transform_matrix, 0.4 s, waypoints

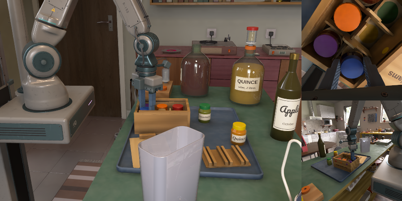R 406 26 91, -1 0 -100, 71 -70 0, 39. Camera 478 -916 466, -6 94 -35, 100 6 -1
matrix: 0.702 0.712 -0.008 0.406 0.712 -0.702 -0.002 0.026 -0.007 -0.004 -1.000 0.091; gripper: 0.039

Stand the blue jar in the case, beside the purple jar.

matrix: 0.698 0.717 0.002 0.406 0.717 -0.698 0.003 0.026 0.004 -0.001 -1.000 0.081; gripper: 0.029
